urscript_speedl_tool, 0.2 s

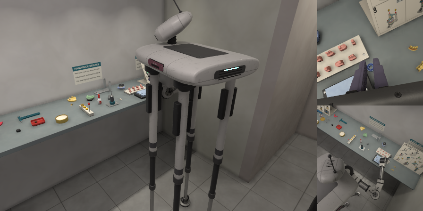R -69 630 1778, -29 79 53, 88 0 47, 14. Base. Camera 1595, 0 45 89, 100 -1 0

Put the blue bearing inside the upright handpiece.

speedl(in_tool([-0.026, -0.231, -0.063, 0.18, 0.00, -0.18]), a=5)
rq_move(255)
set_base([0.000, 0.000, 0.00])
